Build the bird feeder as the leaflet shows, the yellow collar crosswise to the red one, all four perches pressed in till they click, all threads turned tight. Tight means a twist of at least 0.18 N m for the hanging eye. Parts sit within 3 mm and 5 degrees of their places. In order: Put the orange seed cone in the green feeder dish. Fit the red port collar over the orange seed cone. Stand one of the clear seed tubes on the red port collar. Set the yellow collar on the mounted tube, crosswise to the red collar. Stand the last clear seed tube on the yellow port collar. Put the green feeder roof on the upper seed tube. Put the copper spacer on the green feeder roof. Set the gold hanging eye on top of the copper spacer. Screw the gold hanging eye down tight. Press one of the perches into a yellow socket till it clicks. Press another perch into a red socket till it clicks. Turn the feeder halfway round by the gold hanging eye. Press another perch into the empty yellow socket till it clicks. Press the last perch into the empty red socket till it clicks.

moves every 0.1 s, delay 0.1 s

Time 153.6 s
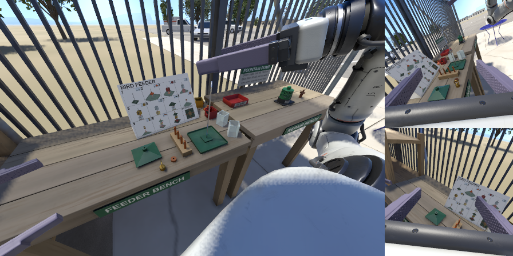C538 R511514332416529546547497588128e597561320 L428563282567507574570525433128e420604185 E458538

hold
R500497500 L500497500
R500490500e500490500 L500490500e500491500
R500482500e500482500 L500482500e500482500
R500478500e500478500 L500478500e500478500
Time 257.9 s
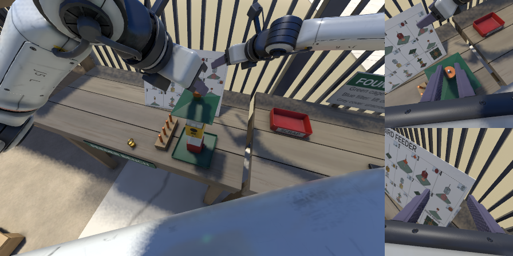C553 R531569385472562573593500536089e611512295 L504555323542576551577500436027e413543283 E488554

L499501500499500500515
hold
L500501500
hold
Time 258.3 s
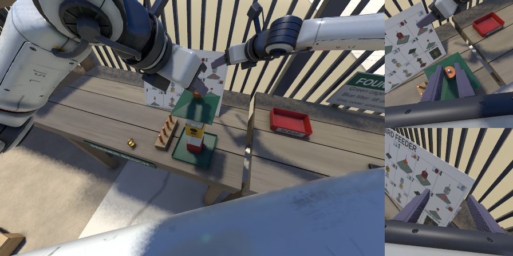C553 R531569385472562573593500536089e611512295 L504555323542576550577499436027e412543283 E488554

hold
hold
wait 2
L498497498
L496494496
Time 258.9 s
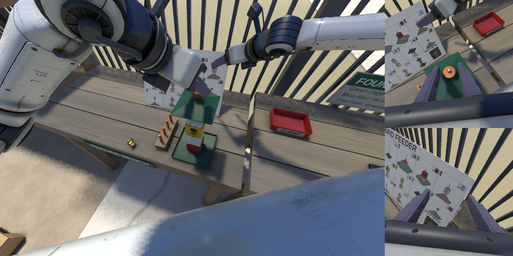C553 R531569385472562573593500536089e611512295 L504555323542576550577499436042e413543283 E488554

L493490493
L489488492500500500503
L482490492498499501500
L474495494496498503500
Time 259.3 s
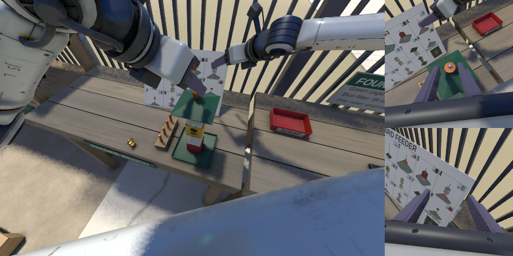C553 R531569385471562573593500536089e611512295 L500551320541576550577499437042e410541282 E488554

L467504497493497504500
L462514501491495505500
L458524505489495505500
L456530506489494506500e474501483
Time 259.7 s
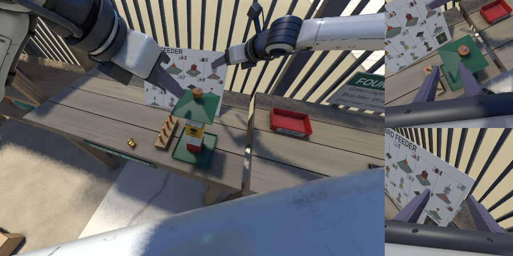C553 R531569385471562573593500536089e611512295 L485554319534584543581497441045e403540278 E488554

L456533505489494507500e476499483
L457534504489494507500
L459537503489494506500
L460539503489495506500
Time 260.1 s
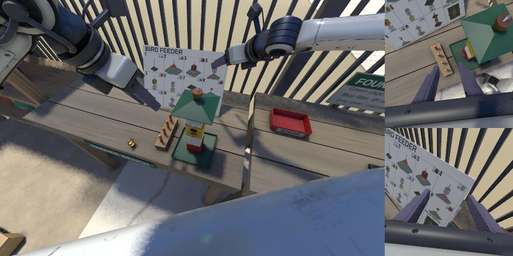C553 R531569385471562573593500536089e611512295 L466569321523593530586495449045e393542271 E488554

L462539503490495507500
L464540502491495507500
L465541502491495506500
L466542502491495506500
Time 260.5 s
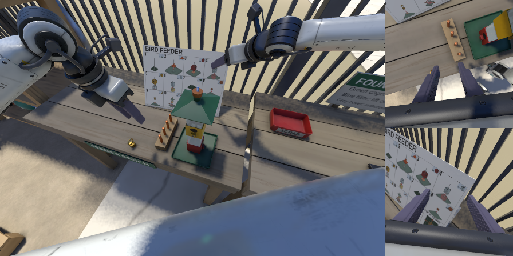C553 R531570385471562573593500536089e611512295 L452584322514597519590496456045e389547265 E488554

L468542502492495506500
L471541501492495506500
L475535501494496505500
L480529501495497504500
